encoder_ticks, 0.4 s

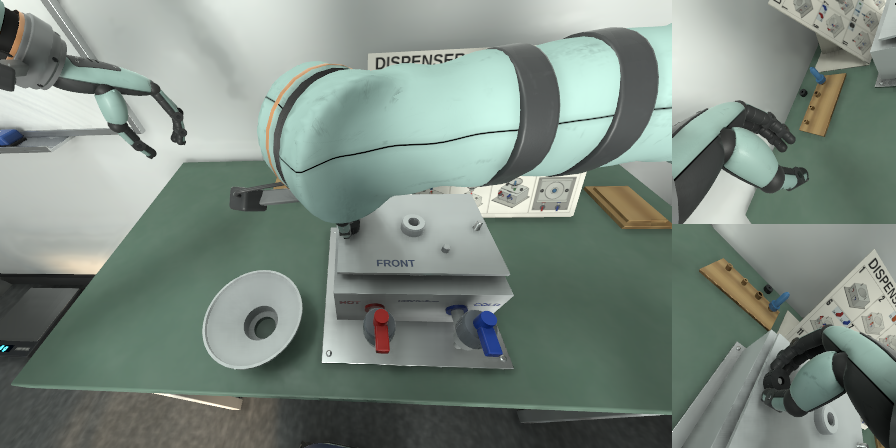R joints 128 37 -76 111 115 -117 143, 482 47 136, -1 -1 -100, 100 -3 -1, 21, tips 13 22 104, 21 54 105, 6 58 106. L joints 90 100 -39 109 131 -89 40, 529 314 221, 0 0 -100, -91 42 -1, 28, tips 12 -19 105, 20 -59 105, 6 -60 106. Torso joints 98. Base. Camera 260 17 387, 65 14 -75, 15 -99 -5
3507,2469,1185,3316,3361,714,3672,21,13,22,104,21,54,105,6,58,106,3073,3191,1602,3288,3538,1031,2506,28,12,-19,105,20,-59,105,6,-60,106,98,0,0,2048

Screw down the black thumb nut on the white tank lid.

3214,2509,1480,3353,3224,887,2922,30,12,17,104,21,59,105,6,61,105,3073,3191,1602,3287,3539,1031,2504,28,13,-19,105,20,-59,105,6,-60,106,98,0,0,2048
